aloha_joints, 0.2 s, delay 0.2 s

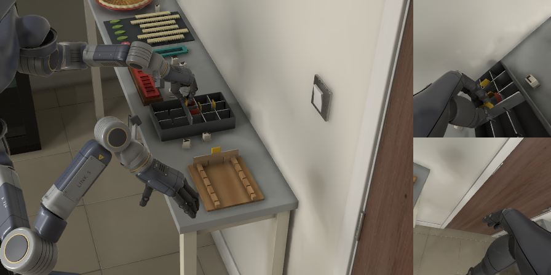R joints 50 80 -55 103 60 -98 37, 517 -238 246, 0 0 -100, 100 0 0, 96, tips 15 -12 123, 21 106 124, 4 106 125, -13 107 122, -28 104 102. L joints 81 60 -81 114 27 -81 45, 476 393 100, 9 16 -98, -91 -40 -15, 0, tips 15 -40 124, 24 -54 125, 7 -54 125, -9 -41 59, -20 -37 57. Torso joints 568. Base. Camera 705 -1378 1350, -7 78 -62, 99 10 1
[1.413, 1.048, -1.421, 1.981, 0.476, -1.417, 0.777, 0.00, 0.015, -0.040, 0.124, 0.024, -0.054, 0.125, 0.007, -0.054, 0.125, -0.009, -0.041, 0.059, -0.020, -0.037, 0.057, 0.880, 1.398, -0.958, 1.792, 1.047, -1.719, 0.654, 1.00, 0.015, -0.012, 0.123, 0.021, 0.106, 0.124, 0.004, 0.106, 0.125, -0.013, 0.107, 0.122, -0.028, 0.104, 0.102, 0.568, 0.000, 0.000, 0.000]

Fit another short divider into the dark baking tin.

[1.500, 0.988, -1.468, 1.957, 0.485, -1.300, 0.756, 0.00, 0.017, -0.061, 0.115, 0.021, -0.043, 0.121, 0.006, -0.045, 0.121, -0.009, -0.041, 0.058, -0.019, -0.037, 0.057, 0.880, 1.397, -0.959, 1.791, 1.046, -1.718, 0.653, 1.00, 0.015, -0.012, 0.123, 0.021, 0.106, 0.124, 0.004, 0.106, 0.125, -0.013, 0.107, 0.122, -0.028, 0.104, 0.102, 0.568, 0.000, 0.000, 0.000]
